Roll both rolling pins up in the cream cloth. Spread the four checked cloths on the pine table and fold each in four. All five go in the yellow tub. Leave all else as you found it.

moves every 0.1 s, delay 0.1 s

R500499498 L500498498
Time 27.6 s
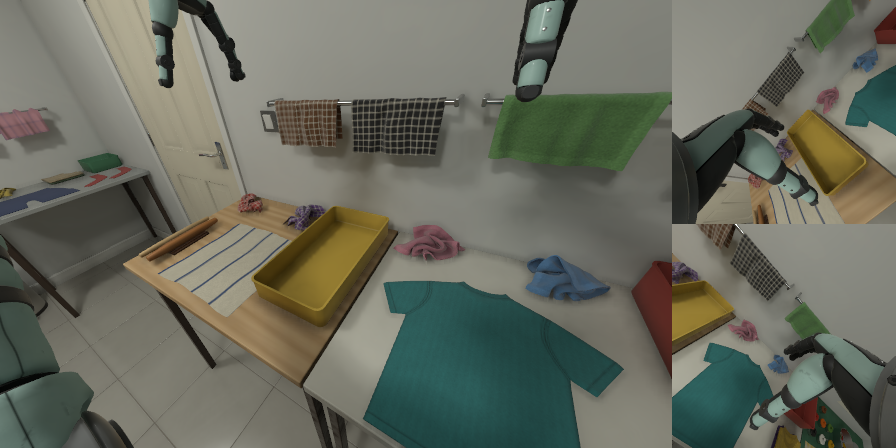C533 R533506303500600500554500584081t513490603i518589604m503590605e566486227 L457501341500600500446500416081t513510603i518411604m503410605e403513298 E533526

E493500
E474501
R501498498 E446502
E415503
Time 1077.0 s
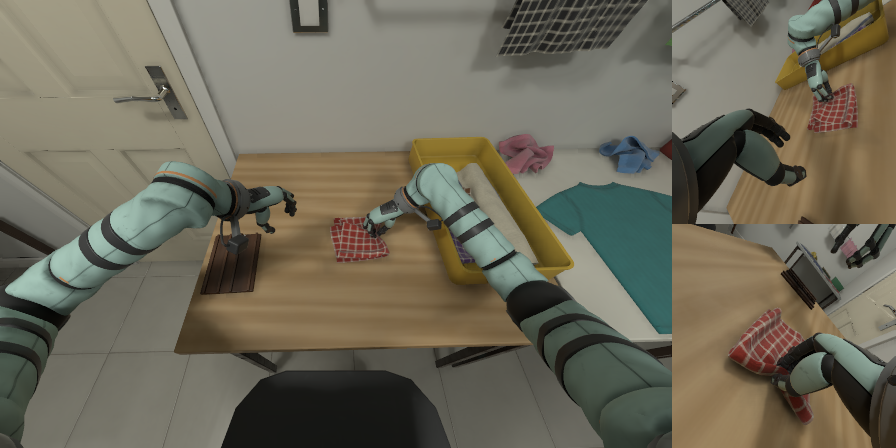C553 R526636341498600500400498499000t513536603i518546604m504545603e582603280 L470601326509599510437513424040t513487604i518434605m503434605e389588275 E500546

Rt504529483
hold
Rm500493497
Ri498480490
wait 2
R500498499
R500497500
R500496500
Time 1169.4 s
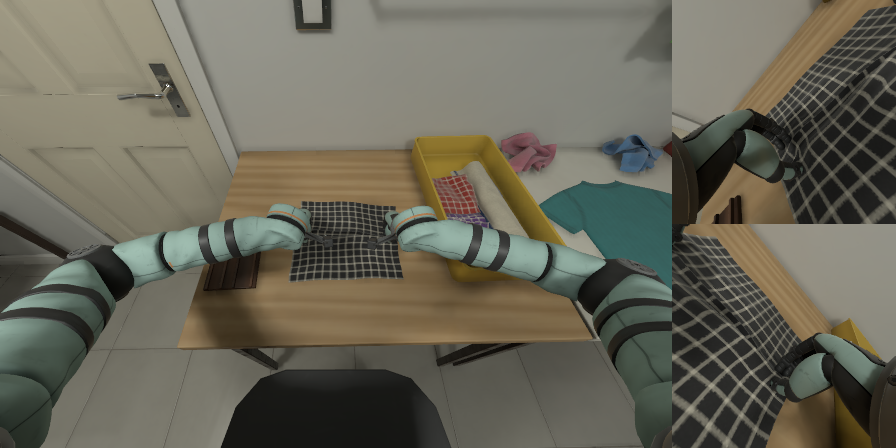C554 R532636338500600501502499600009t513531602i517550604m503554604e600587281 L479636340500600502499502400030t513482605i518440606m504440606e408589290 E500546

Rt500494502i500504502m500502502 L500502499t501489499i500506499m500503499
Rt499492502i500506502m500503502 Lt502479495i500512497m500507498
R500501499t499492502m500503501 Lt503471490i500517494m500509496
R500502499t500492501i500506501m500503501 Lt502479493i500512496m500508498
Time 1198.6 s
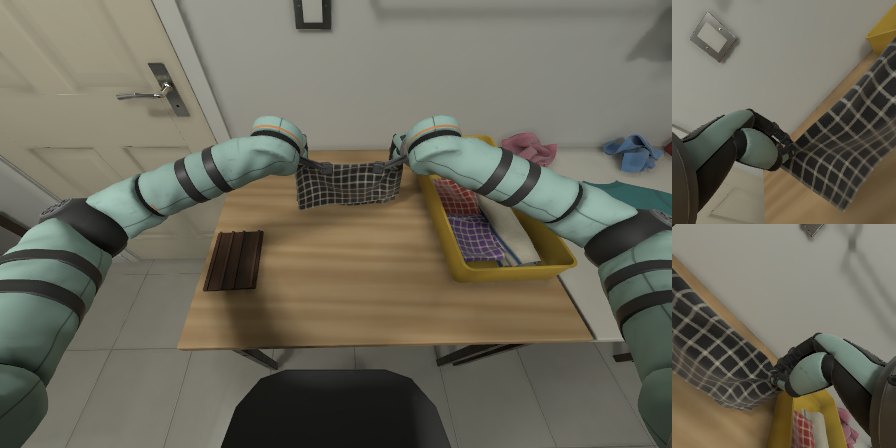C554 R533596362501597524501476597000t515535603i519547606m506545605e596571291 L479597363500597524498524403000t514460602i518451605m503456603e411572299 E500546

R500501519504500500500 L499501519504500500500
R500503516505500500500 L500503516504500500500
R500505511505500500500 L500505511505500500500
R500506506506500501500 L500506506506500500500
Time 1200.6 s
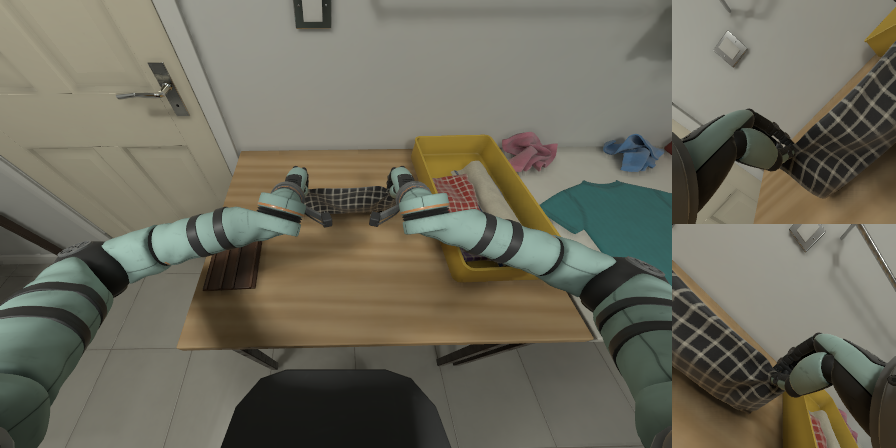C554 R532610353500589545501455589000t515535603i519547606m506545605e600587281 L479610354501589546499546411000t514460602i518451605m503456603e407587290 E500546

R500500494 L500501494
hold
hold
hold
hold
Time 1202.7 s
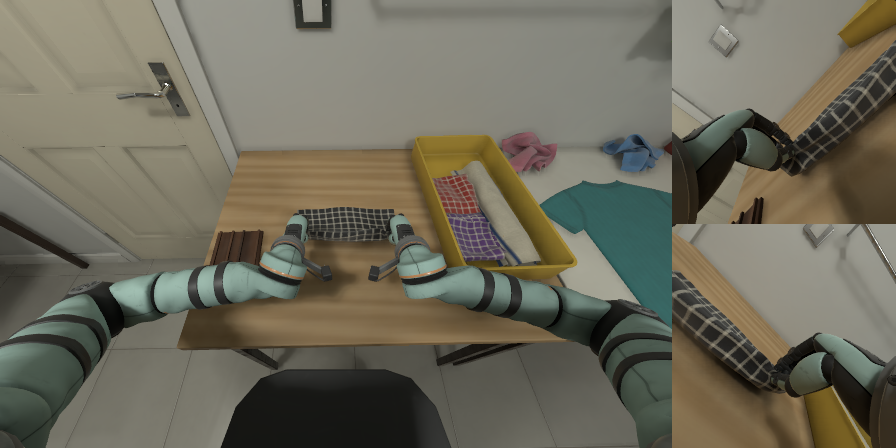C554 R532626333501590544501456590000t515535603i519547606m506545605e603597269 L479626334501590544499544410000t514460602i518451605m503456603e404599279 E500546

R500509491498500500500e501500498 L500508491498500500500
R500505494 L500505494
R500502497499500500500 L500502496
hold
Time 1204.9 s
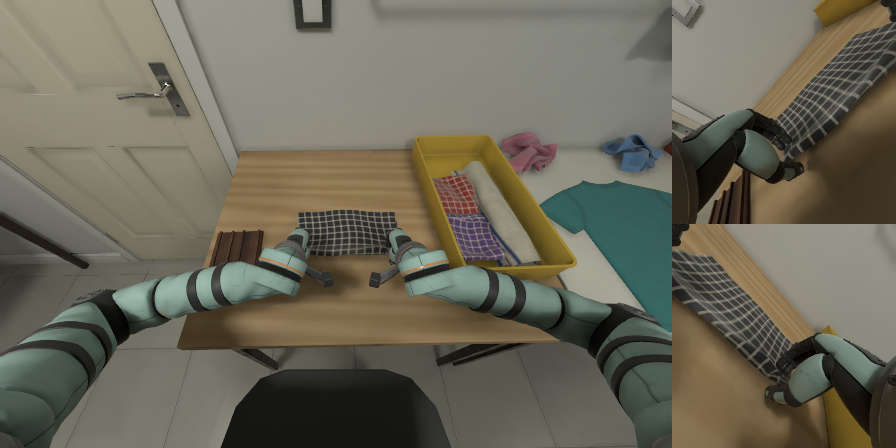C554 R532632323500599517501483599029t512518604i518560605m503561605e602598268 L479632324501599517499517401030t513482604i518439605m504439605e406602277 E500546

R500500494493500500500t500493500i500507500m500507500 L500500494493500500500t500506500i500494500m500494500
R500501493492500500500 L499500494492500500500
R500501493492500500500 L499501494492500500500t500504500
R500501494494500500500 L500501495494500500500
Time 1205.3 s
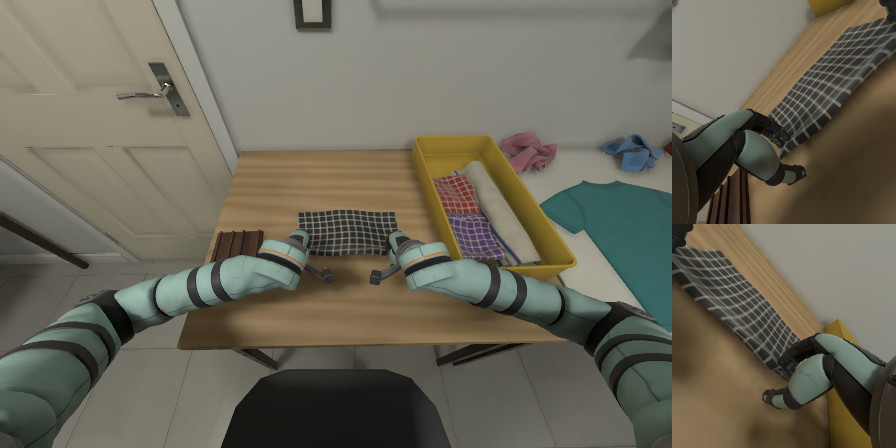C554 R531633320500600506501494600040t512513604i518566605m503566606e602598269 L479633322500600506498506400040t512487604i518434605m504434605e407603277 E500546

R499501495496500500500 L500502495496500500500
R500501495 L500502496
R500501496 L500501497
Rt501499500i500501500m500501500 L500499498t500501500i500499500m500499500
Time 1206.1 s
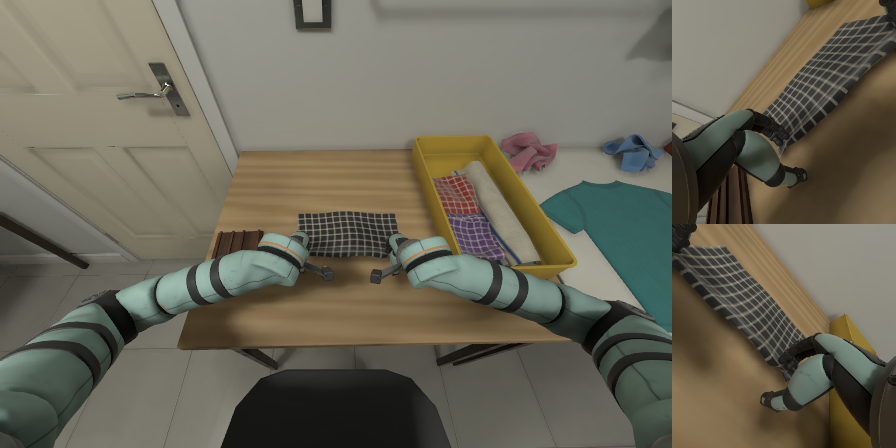C554 R531631317500600500501500600045t513510604i518568605m503569606e601598269 L479631319500600500498500400045t512489604i518432605m504432605e407603277 E500546

R499486499 L500487499
L500495499
R500498499 L500498499
hold
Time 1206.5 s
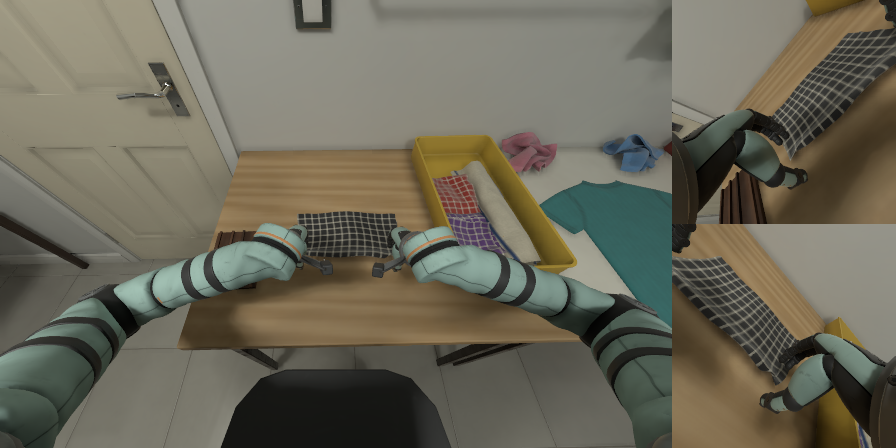C554 R531626318500600500501500600048t513509604i518569605m503570606e601597271 L479626319500600500498500400047t512490604i518431605m503430605e408602279 E500546

R499499499 L501499499
R498500502497500500500 L506499501498500500500
R496501505495500500500 L510500503495500500500
R496503507496500500500 L512503505495500500500
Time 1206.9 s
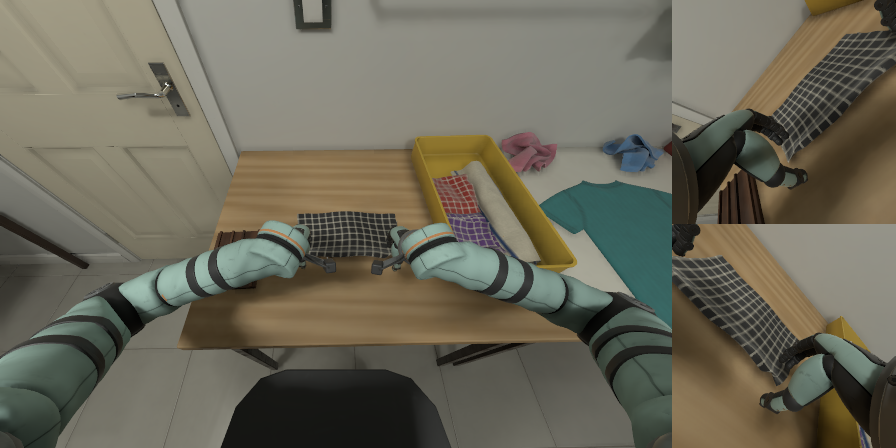C554 R531626318500600497501503600048t513509604i518569605m503570606e601596272 L481626320500600497498497400047t512490604i518431605m503430605e410602280 E500546

R497506507497500500500 L510506506497500500500
R497510505 L507509505
R498512504 L504511504
R499511502 L502511501
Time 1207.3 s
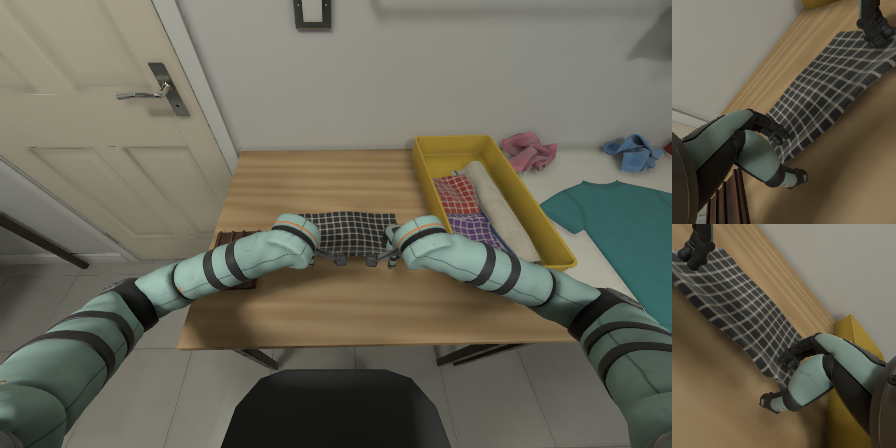C554 R529630321500600493501507600048t513509604i518569605m503570606e598597274 L485630322500600493499493400047t512490604i518431605m503430605e414602282 E500546

R500508500 L500508500
R500505499 L499505499
R500503499 L500503499
L500501499
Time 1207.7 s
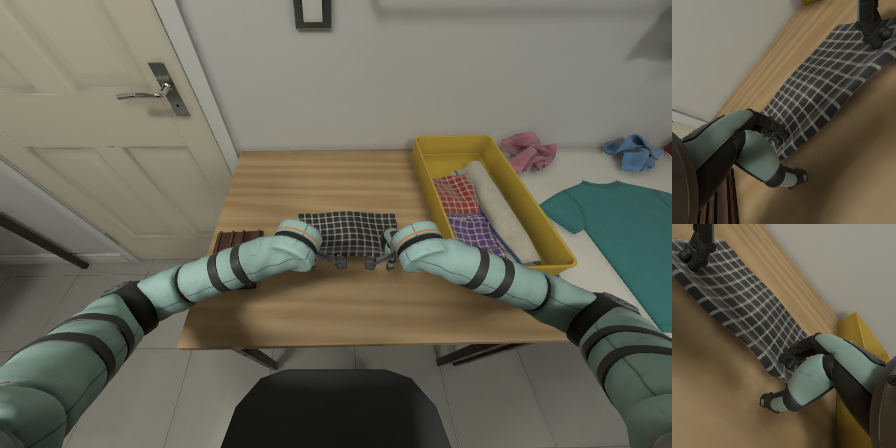C554 R530634322500600493501507600048t513509604i518569605m503570606e598598272 L485634323500600493498493400047t512490604i518431605m503430605e414603281 E500546

hold
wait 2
L500499499
L500500499
hold
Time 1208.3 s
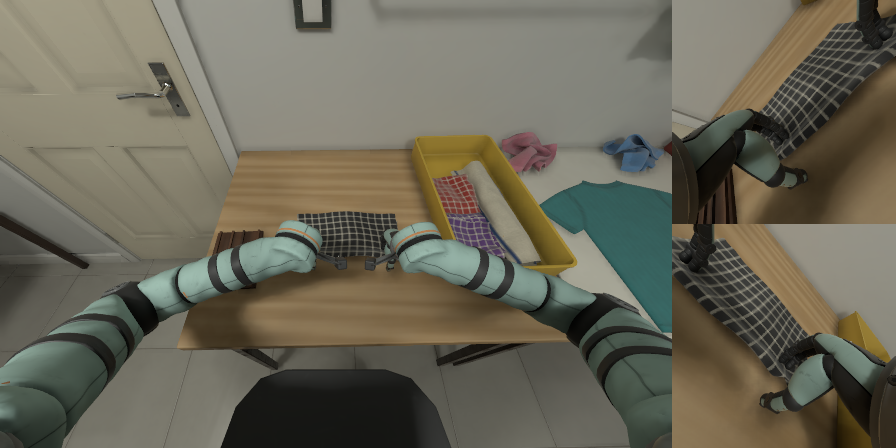C554 R530634322500600493501507600048t513509604i518569605m503570606e598599272 L485635323500600493498493400047t512490604i518431605m503430605e414603281 E500546

L500500498
R500498496 L500500497
R499498494 L499500496
R499499494 L499500495
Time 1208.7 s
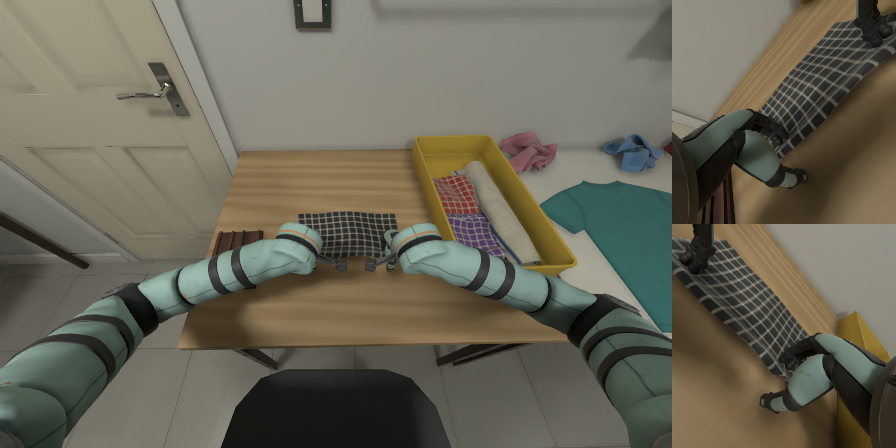C554 R530634321500600493501507600048t513509604i518569605m503570606e598599272 L485635322500600493498493400047t512490604i518431605m503430605e414603280 E500546

R500499494 L500500494
R500498493 L500500494
R500498493 L500500494
R500499494 L500499494
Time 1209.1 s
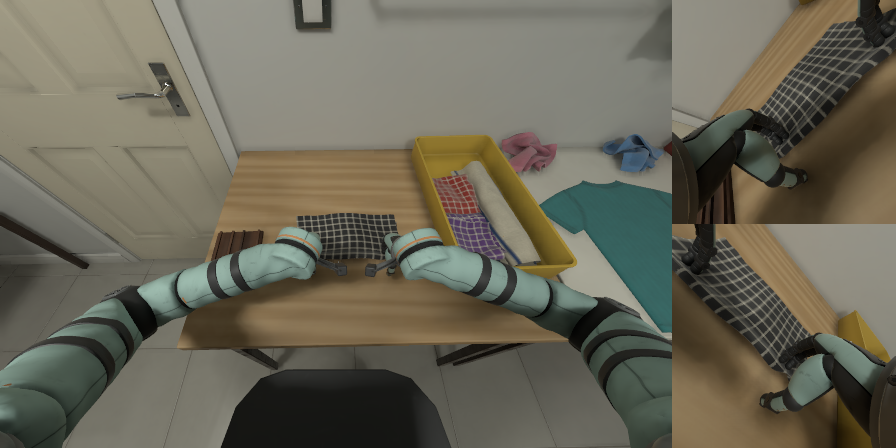C554 R529634318499600493501507600048t513509604i518569605m503570606e598599271 L485635320500600494498494400048t512490604i518430605m504430605e414604279 E500546

R500499494 L500500494i499500500
R499499494 L499500495
R499499494 L499500495
L500500496
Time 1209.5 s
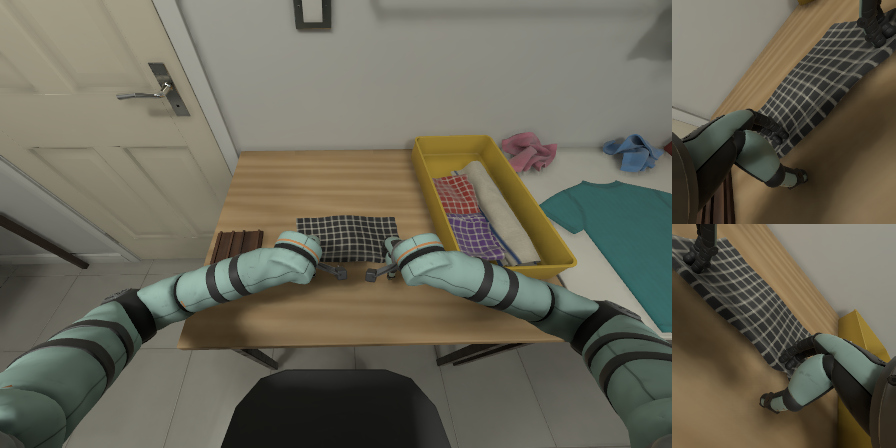C554 R529635316500600493501507600048t513509604i518569605m503570606e599600270 L485635318500600494498494400048t512491604i517430605m504430605e414605278 E500546

R500499498
Li501500500m500501500
hold
Lm500501501
Lm500501501
R500497499 L500499499
R500493499 L500495499
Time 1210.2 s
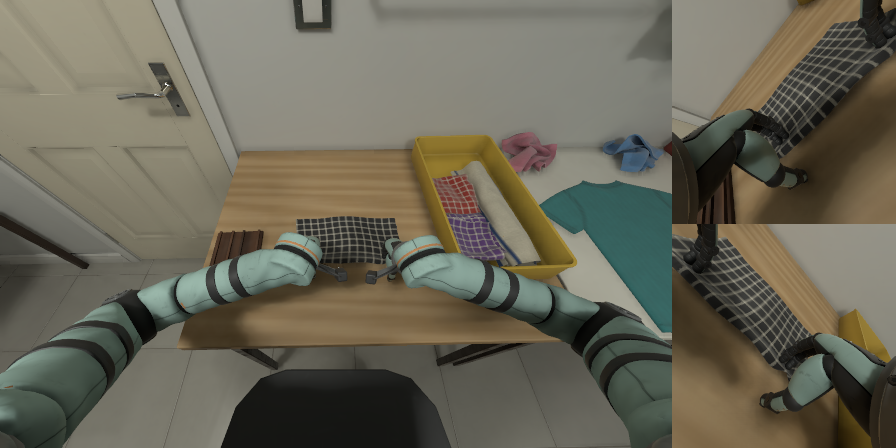C554 R529635316500600493501507600048t513509604i518569605m503570606e599600269 L485635318500600494498494400048t512491604i518430605m503430605e414605278 E500546

R499488499 L499490499
R499486499 L499486499
R499485500 L500485499
R499487501500498500500 L501487499500502500500m500499499
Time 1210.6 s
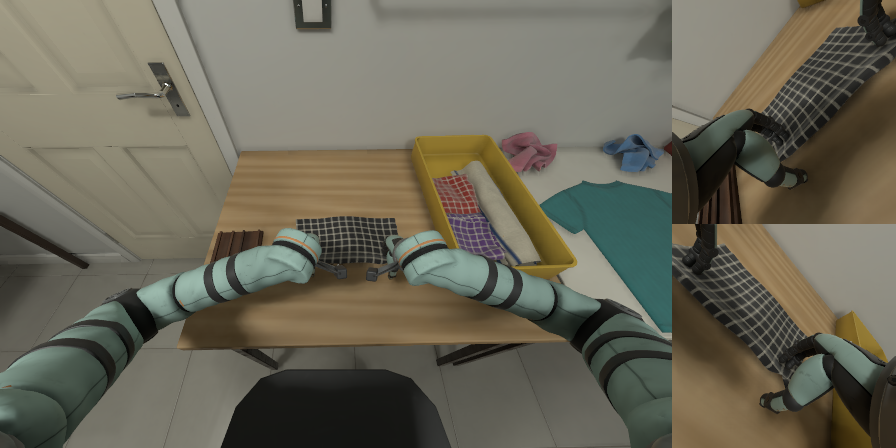C554 R529631315500600493501507600048t513509604i518569605m503570606e599599270 L485632318500600493498493400047t512491604i518430605m503431606e414605278 E500546

R499490502501495500500 L501490500500505500500
R498492504501493500500 L501492500501507500500
R496492506501491500500 L501492500501510500500
R496493507502489500500 L502493500501512499500
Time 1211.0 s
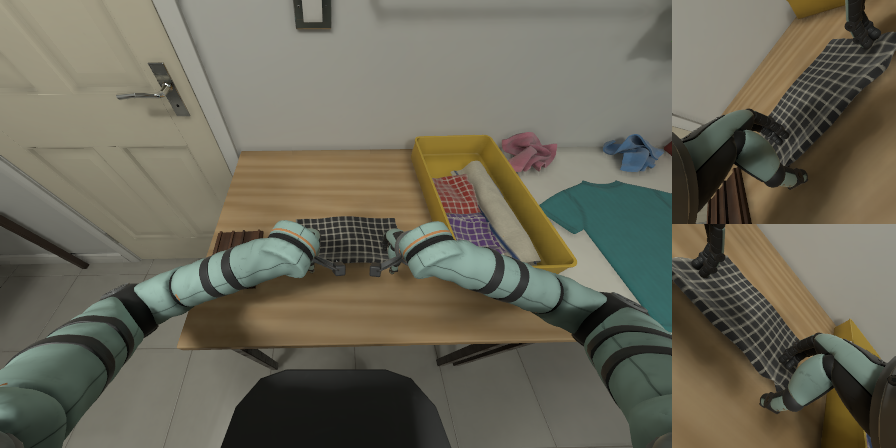C554 R529627317500600494495506600048t513509604i518569605m503570606e599597272 L485628318500600494492494401048t512491604i518430605m503430605e414603280 E500546

R496493508502487500500 L502494500502514499500
R495493510502485501500 L503494501502516500500
R494494511502484501500 L503494501502517499500
R494495511502484501500 L503495501502518499500
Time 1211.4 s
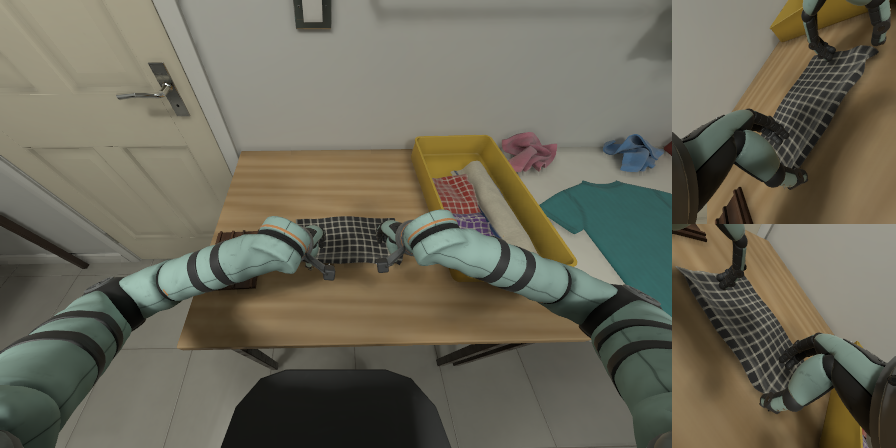C554 R527624321501600496475504597048t513509604i518569605m503570606e601594274 L487625319499600496471496405048t512491604i518430605m503430605e409600282 E500546

R494496511501483501500 L503496501501518499500
R494496511501483500500 L504497501501518499500
R493496511502484501500 L504497501501517499500
R493497510501485501500 L504497501501516499500
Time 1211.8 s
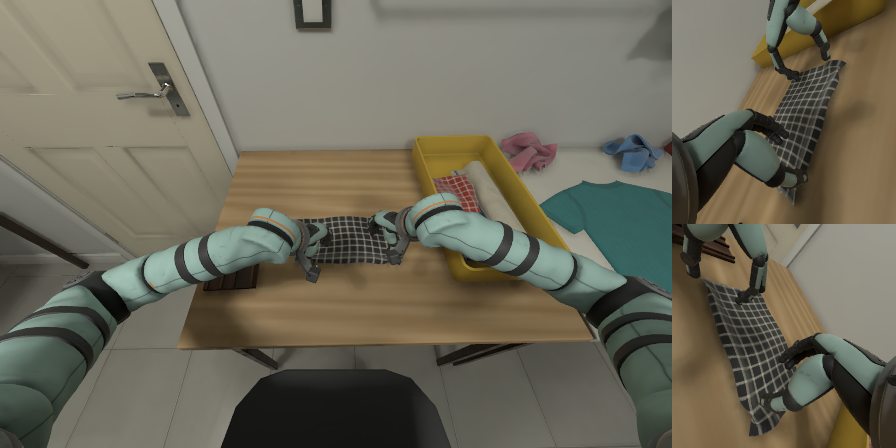C554 R524623327501600499451502587048t513509604i518569605m503570606e602590276 L488624319500600499445499416048t512491604i518430605m503430605e405596282 E500546

R494498509501485500500 L505497501501516499500
R493498509501485500500 L505498502501515500500
R493499509500486501500 L505499502500515500500
R492499509500486501500 L506500502500515500500
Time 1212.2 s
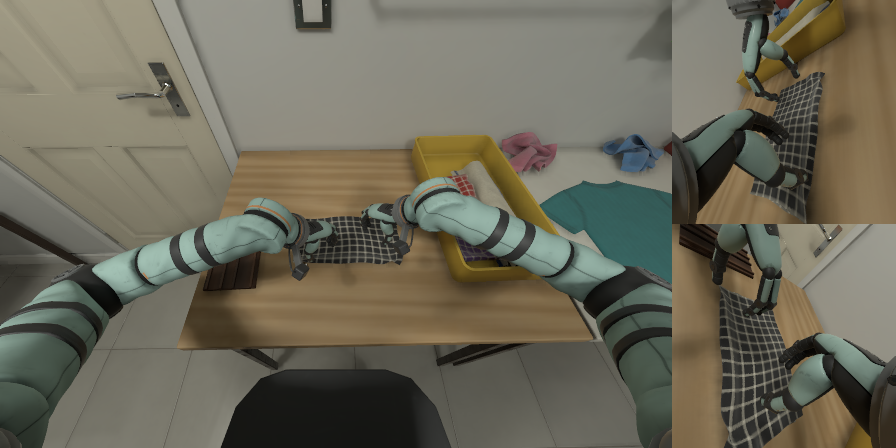C554 R521622332500600500432500573048t513509604i518569605m503570606e601588279 L490624321500600500426500432048t512491604i518430605m503430605e403593284 E500546

R491500510500485500500 L508500502500515499500
R491500511500485500500 L510500502500516499500
R490500511501485500500 L510500503500516500500
R490501510501485500500 L510501503500515500500
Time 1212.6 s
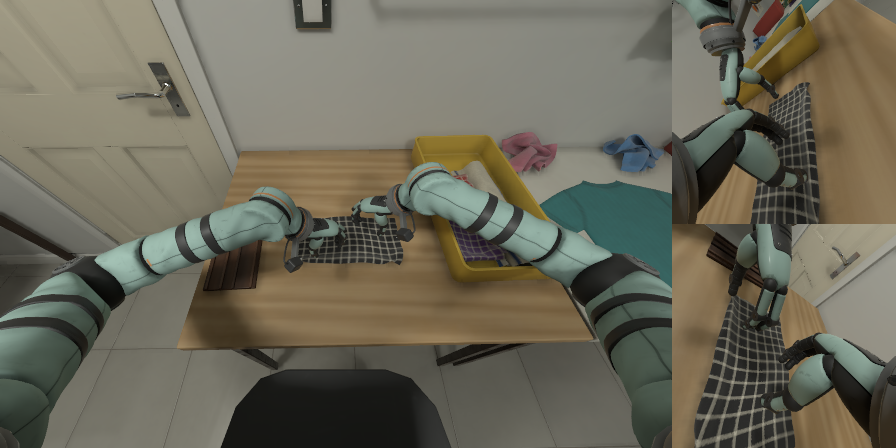C554 R518623336500600500419500558048t513509604i518569605m503570606e598586283 L493624322501600500414500449048t512491604i518430605m503430605e405591286 E500546

R490502510500485500500 L511501503501515499500
R490502510500485500500 L512501503501515499500
R490502509501486500500 L511502502500514500500
R490503507501487501500 L510503501500513500500
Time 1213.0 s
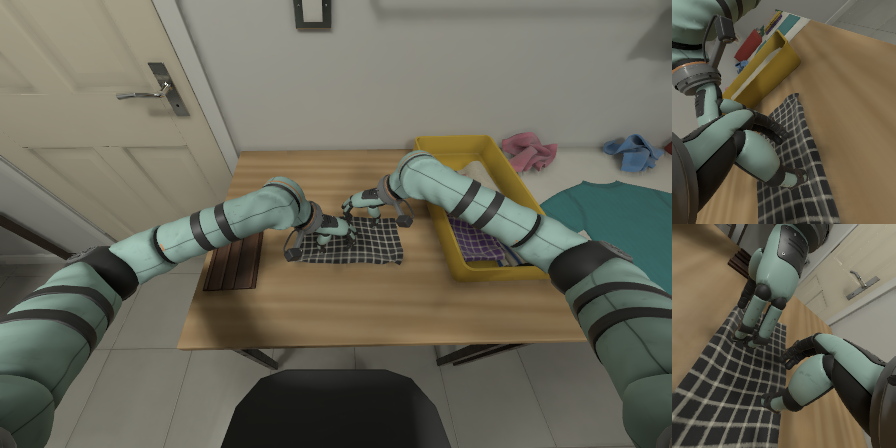C554 R513624342500600500406500535048t513509604i518569605m503570606e591585288 L499625324501600501404501474048t512491604i518430605m503430605e409589290 E500546

R491503505500488500500 L510503502500512499500
R492503504500489500500 L509502501500511499500
R492504502500490500500 L507503500500510500500
R494507500500492500500 L507506499500508500500
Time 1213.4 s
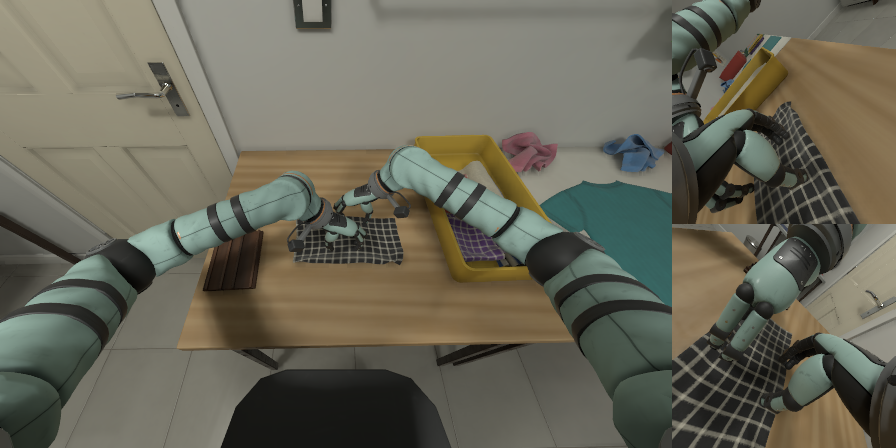C554 R509626345499600500401499517048t513509604i518569605m503570606e584585292 L504627325502600500400502493048t512491604i518430605m503430605e415589292 E500546

R494509499501494500500 L506508499501507499500
R496509499501496500500 L504508499501505499500
R497507499500497500500 L502506499500503500500
L501503499
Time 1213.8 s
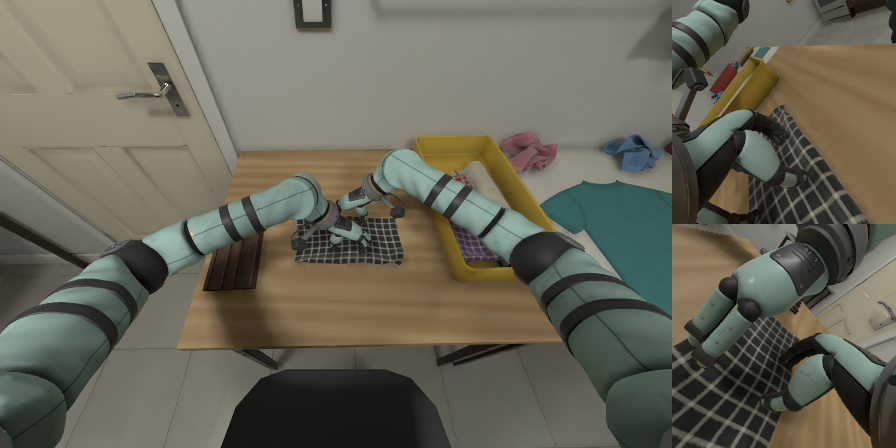C554 R507631345499600500400499506048t513509604i518569605m503570606e580587292 L506631325503600500400503504048t512491604i518430605m503430605e418590292 E500546

hold
hold
hold
R500502498 L500501499
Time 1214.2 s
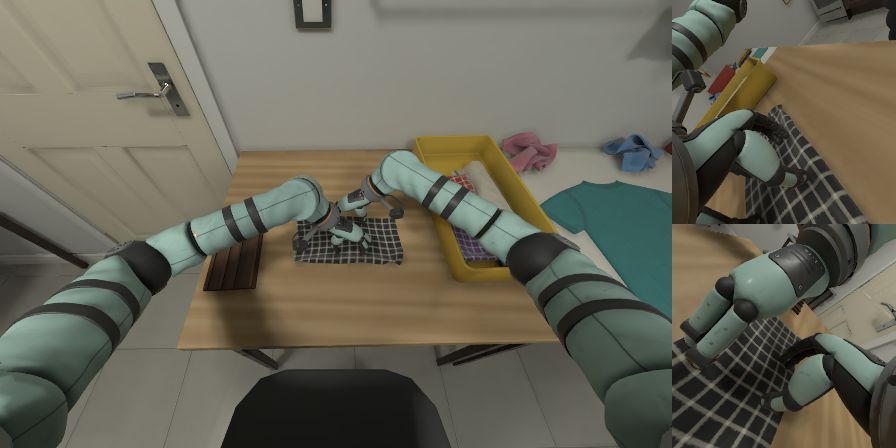C554 R506632345499600500400499505048t513509604i518569605m503570606e579587293 L507632325502600500400502505048t512491604i518430605m503430605e419591293 E500546

R501505498 L500505498
R501506498 L500506498
R501505498 L500505499
R501502498 L499502499
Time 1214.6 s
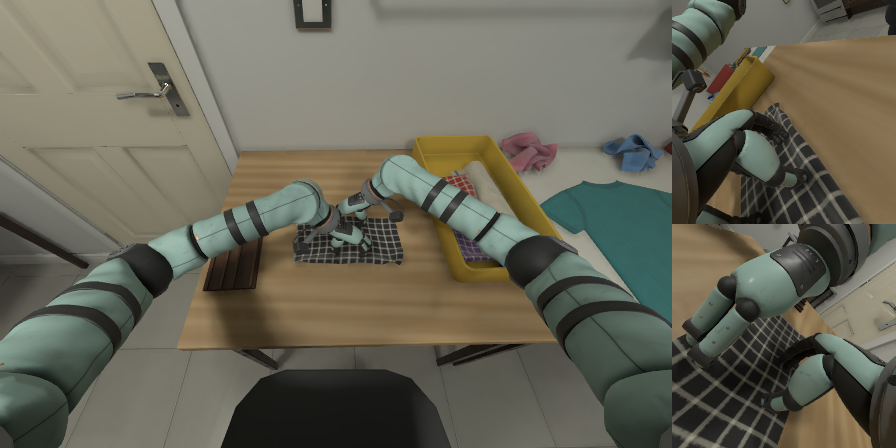C554 R507634345499600500400499505048t513509604i518569605m503570606e579588292 L507635324502600500400502505048t512491604i518430605m503430605e420592292 E500546

hold
L500499499
hold
R499499499
L500499499
